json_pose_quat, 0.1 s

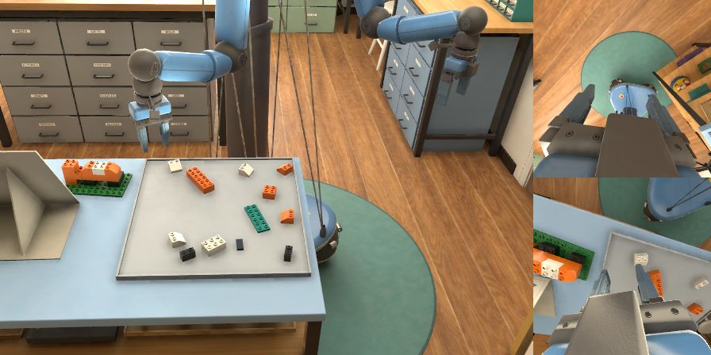R 141 -546 958, 0 0 -100, 22 98 0, 47. L 551 217 1007, 0 0 -100, 0 -100 0, 94. Base. Camera 1158 -1093 1698, -58 55 -60, 67 74 2
{"right": {"position": [0.141, -0.546, 0.958], "rotation": [0.001, -0.110, -0.994, 0.001], "gripper": 0.047}, "left": {"position": [0.551, 0.217, 1.007], "rotation": [0.000, -1.000, 0.000, 0.000], "gripper": 0.094}, "base": [0.000, 0.000, 0.000]}

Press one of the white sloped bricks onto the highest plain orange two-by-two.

{"right": {"position": [0.158, -0.515, 0.940], "rotation": [0.001, -0.162, -0.987, 0.001]}}
